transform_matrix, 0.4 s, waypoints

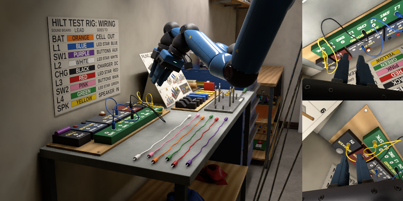R 647 -255 1024, 33 15 -93, -82 53 -21, 20. L 549 -67 1035, 56 8 -83, 48 78 40, 20. Base. Camera 42 1092 1236, 41 -89 -22, -91 -42 -1
right matrix: -0.464 -0.821 0.333 0.647 -0.832 0.533 0.154 -0.255 -0.304 -0.206 -0.930 1.024; gripper: 0.020
left matrix: -0.678 0.480 0.557 0.549 0.619 0.782 0.079 -0.067 -0.397 0.398 -0.827 1.035; gripper: 0.020
base: 0.000 0.000 0.000

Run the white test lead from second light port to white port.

right matrix: -0.383 -0.900 0.209 0.571 -0.922 0.359 -0.147 -0.243 0.057 -0.249 -0.967 1.039
left matrix: -0.604 0.692 0.394 0.520 0.797 0.516 0.315 0.052 0.014 0.504 -0.863 1.037
